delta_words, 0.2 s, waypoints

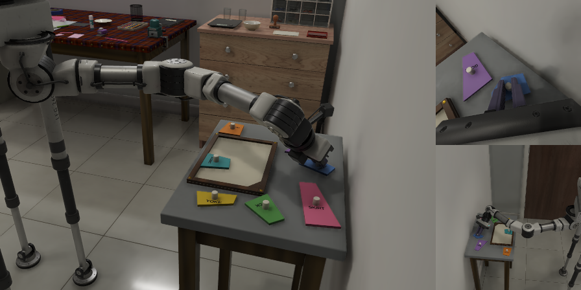R 268 478 823, 54 70 46, 65 0 -76, 13. Base. Camera 1262, 2 48 88, 100 -3 0

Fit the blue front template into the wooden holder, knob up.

R right 0 tipaway 0 close 13 B500500500
